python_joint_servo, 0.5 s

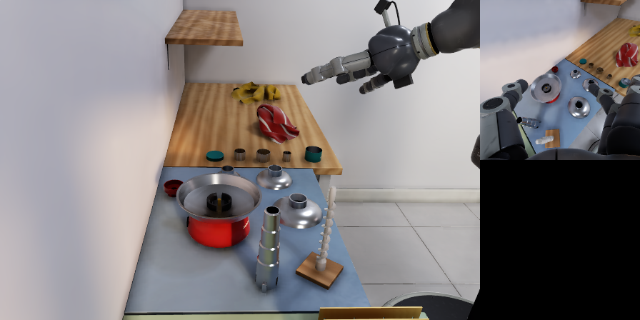R joints -96 76 -115 131 58 46 84, 568 11 404, 70 -50 -51, -66 -72 -20, 117, tips 0 -74 176, 30 125 157, 0 66 178, -30 125 157. Torso joints 731. Base. Camera 783 826 628, -3 -89 -46, -100 2 4
arm.servo_j([-1.671, 1.329, -2.012, 2.288, 1.007, 0.806, 1.459])
arm.gripper.move(0.117)
arm.move_thumb(0.000, -0.074, 0.176)
arm.move_index(0.030, 0.125, 0.157)
arm.move_middle(0.000, 0.066, 0.178)
arm.move_ring(-0.030, 0.125, 0.157)
torso.move(0.731)
base.move(0.000, 0.000, 0.000)

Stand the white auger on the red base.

arm.servo_j([-1.751, 1.268, -1.899, 2.204, 0.881, 0.959, 1.403])
arm.gripper.move(0.082)
arm.move_thumb(0.000, -0.059, 0.176)
arm.move_middle(0.000, 0.043, 0.178)
